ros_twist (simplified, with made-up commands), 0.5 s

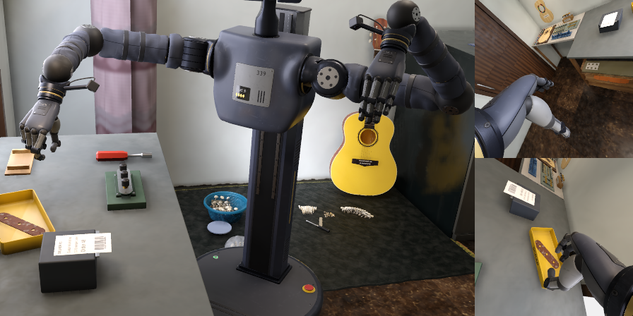R 654 -296 152, 1 -1 -100, 97 26 0, 23, tips 17 20 106, 17 73 108, 6 44 74, -10 41 66, -21 40 59. L 374 410 346, 0 0 -100, -100 0 0, 96, tips 15 12 123, 21 -106 124, 4 -106 125, -13 -107 122, -28 -104 102. Camera 1607 669 740, -83 -39 -40, -45 89 6

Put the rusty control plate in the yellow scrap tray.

right_twist: {linear: {x: -0.039, y: 0.005, z: 0.017}, angular: {x: 0.01, y: 0.00, z: 0.09}}
right_gripper: {position: 0.023}
right_thumb: {thumb_x: 0.000, thumb_y: 0.000, thumb_z: 0.000}
right_index: {index_x: 0.000, index_y: 0.000, index_z: 0.000}
right_middle: {middle_x: 0.000, middle_y: 0.000, middle_z: 0.000}
right_ring: {ring_x: 0.000, ring_y: 0.000, ring_z: 0.000}
right_little: {little_x: 0.000, little_y: 0.000, little_z: 0.000}
left_twist: {linear: {x: 0.000, y: 0.000, z: 0.000}, angular: {x: 0.00, y: 0.00, z: 0.00}}
left_gripper: {position: 0.096}
left_thumb: {thumb_x: 0.000, thumb_y: 0.000, thumb_z: 0.000}
left_index: {index_x: 0.000, index_y: 0.000, index_z: 0.000}
left_middle: {middle_x: 0.000, middle_y: 0.000, middle_z: 0.000}
left_ring: {ring_x: 0.000, ring_y: 0.000, ring_z: 0.000}
left_little: {little_x: 0.000, little_y: 0.000, little_z: 0.000}
